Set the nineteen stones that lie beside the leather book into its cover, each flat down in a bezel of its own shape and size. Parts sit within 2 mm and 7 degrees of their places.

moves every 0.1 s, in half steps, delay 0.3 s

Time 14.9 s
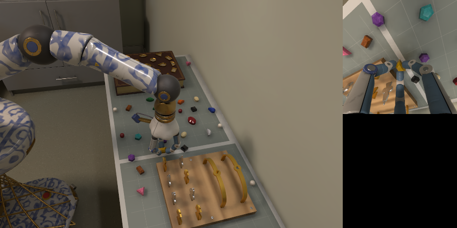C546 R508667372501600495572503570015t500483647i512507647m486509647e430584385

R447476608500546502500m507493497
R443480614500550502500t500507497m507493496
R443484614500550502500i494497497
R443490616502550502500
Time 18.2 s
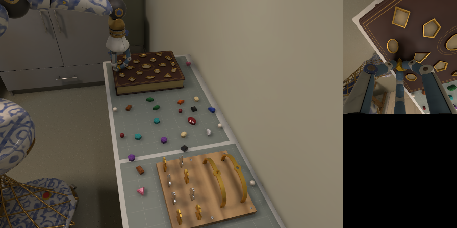C546 R458660473495600498573502431015t500483647i512507646m486508647e391580435

Rt500501500i500500501m501500500
Rt500499500i501501500m499501500
R500500500t500498500i502501500m499501500
R500498500t500498500i502501500m498501500
R502494498t500497500i503502500m498501500
R502484494t500493500i508505500m492504500e494496500
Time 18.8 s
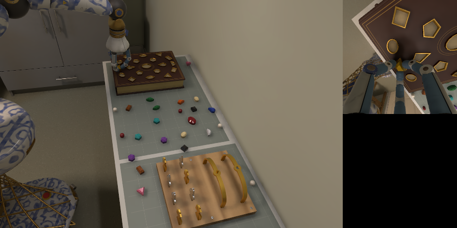C546 R458660473495600498573502431017t500482647i513507646m485509647e391580435

R504478484500498500500t500493500i509505500m492505500
R512482460500492498500
R522488430500488498500
R527492404500482500500t500499499i502501500
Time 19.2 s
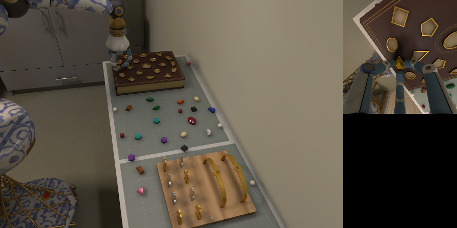C546 R458658472495600498573502432028t500476647i518510646m481511647e391580435

R531494390500476500500
R533496382500474498500
R533496382500474498500e516470462
R533498382500476498500
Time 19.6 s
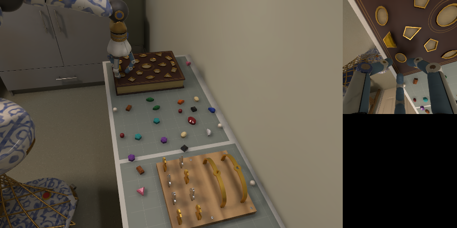C546 R463656456496600498580502440038t500473647i523513646m476514647e391573431

R535500382498476498500
R535500380498474498500
R533502382500474500500m500499499
R533502382500476500500
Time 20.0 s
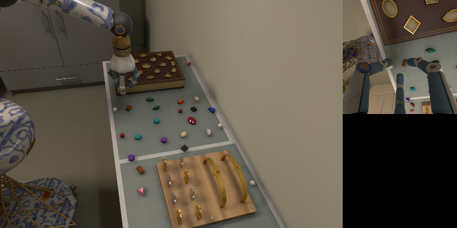C546 R470655431498600499590501456039t500472646i524513646m476514647e394566421

R535504382500476498500e536498456
R535504382500474498500
R533506382500474498500
R533510382500476498500
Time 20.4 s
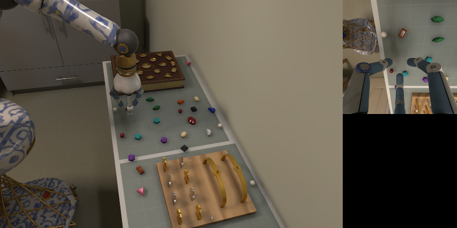C546 R477656405498600499597502474038t500473646i524513646m476513646e402562410

R533512384500476498500
R533516388500476498500
R531520396500476498500
R525526414500480498500e536528458
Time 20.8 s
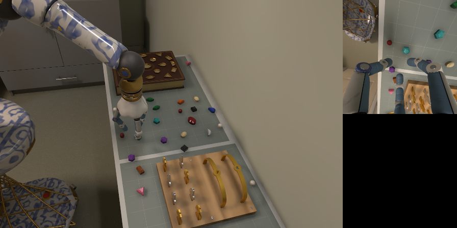C546 R483658383499600499600501490038t500473646i524513646m476513646e410563399

R518528432500486498500
R512528456498490498500
R508526476
R504520492500498500500
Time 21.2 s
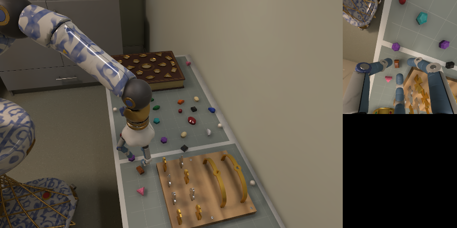C546 R490663359500600500600500509039t500473646i524513646m476513646e419568387

R500512498
hold
hold
R500500500
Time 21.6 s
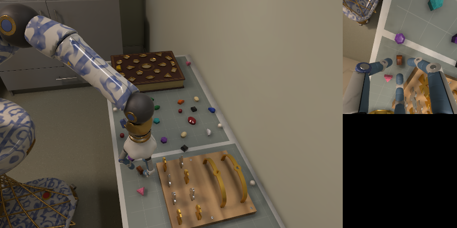C546 R492668354500600500599500513039t500473646i524513646m476513646e423572384

hold
R500502500t500502500i498499500m502499500
R500510500t500504500i496498500m504498500
R500520500
R500524498t500504500i496498500m504498500
R498520500t500504500i496498500m504498500
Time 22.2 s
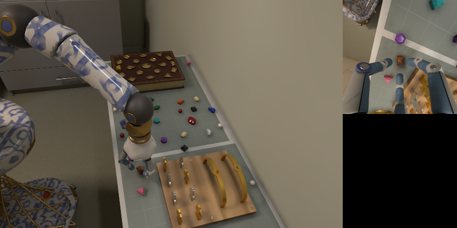C546 R491668354500600500599500513038t500473646i523513646m476513646e423572383

R498512500t500504500i496498500
Rt500504500i496498500m504498500
Rt500504500i496497500m504498500
Rt500504500i496497500
